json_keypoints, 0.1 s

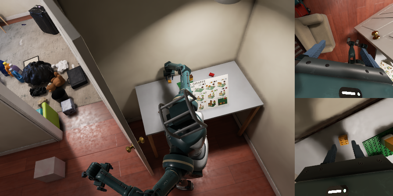R 253 -735 57, 0 -1 -100, -97 -23 1, 47. L 431 367 491, 0 0 -100, 0 -100 0, 110. Base. Camera -2 508 1625, 23 -52 -82, -97 -20 -14
{"right": {"points": [253.2, -734.4, 177.1, 285.4, -727.2, 56.9, 219.9, -742.8, 57.3]}, "left": {"points": [431.3, 367.2, 611.2, 431.3, 302.1, 491.2, 431.3, 432.1, 491.2]}, "base": [0.0, 0.0, 0.000]}

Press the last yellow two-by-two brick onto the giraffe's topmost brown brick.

{"right": {"points": [253.4, -734.7, 176.0, 285.5, -727.5, 55.8, 220.0, -743.0, 56.2]}, "left": {"points": [431.3, 367.2, 611.1, 431.4, 302.2, 491.1, 431.3, 432.2, 491.1]}, "base": [-0.1, -0.1, 0.000]}
